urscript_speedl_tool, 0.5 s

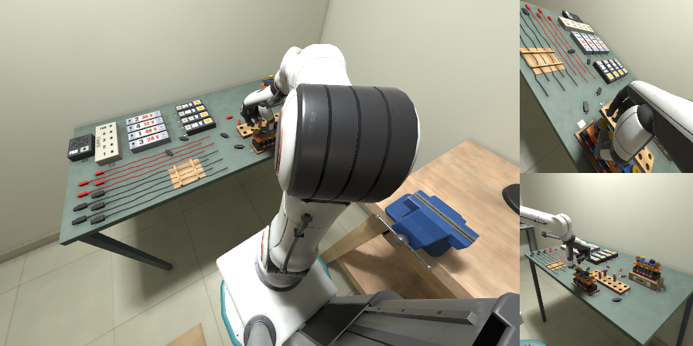R -8 473 582, 3 100 0, -79 2 61, 18, tips 24 39 155, 24 94 157, 9 62 105, -14 57 94, -31 56 85. Base. Camera 589, 0 80 60, 100 0 0

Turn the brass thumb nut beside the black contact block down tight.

speedl(in_tool([0.002, 0.004, 0.019, 0.00, 0.00, 0.01]), a=5)
rq_move(222)
set_thumb([0.000, 0.000, 0.000])
set_index([0.000, -0.003, 0.000])
set_middle([0.000, 0.000, 0.000])
set_ring([0.000, 0.000, 0.000])
set_little([0.000, 0.000, 0.000])
set_base([0.000, 0.000, 0.000])
